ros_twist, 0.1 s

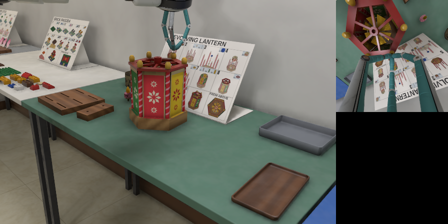R 616 -393 253, 0 0 -100, 99 13 0, 1, tips 0 -6 200, 6 3 198, -6 3 198. Base. Camera -459 -789 448, 87 34 -36, 37 -93 1

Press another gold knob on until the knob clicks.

twist: {linear: {x: 0.001, y: 0.008, z: 0.010}, angular: {x: 0.00, y: 0.00, z: 0.00}}
gripper: {position: 0.000}
thumb: {thumb_x: 0.000, thumb_y: 0.000, thumb_z: 0.000}
index: {index_x: 0.000, index_y: 0.000, index_z: 0.000}
middle: {middle_x: 0.000, middle_y: 0.000, middle_z: 0.000}
cmd_vel: {linear: {x: 0.000, y: 0.000}, angular: {z: 0.00}}
